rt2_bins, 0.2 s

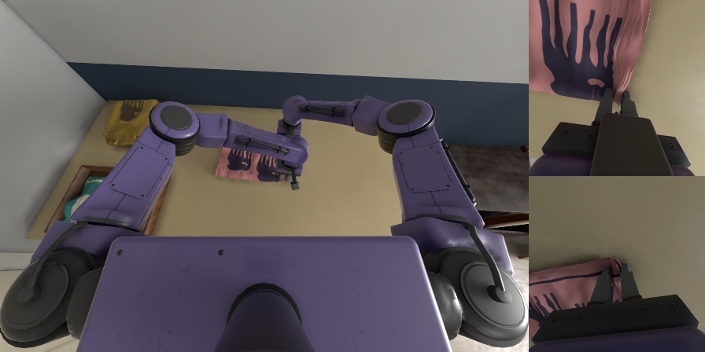R 579 -95 814, 1 7 -100, -9 -99 -7, 18. L 405 -85 813, 1 6 -100, -8 -99 -6, 19. Base. Head 0 66. Camera 108 -1 1489, 41 0 -91, 0 -100 0

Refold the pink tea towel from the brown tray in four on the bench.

0 128 130 128 130 127 128 219 128 130 128 131 128 128 221 128 128 128 128 128
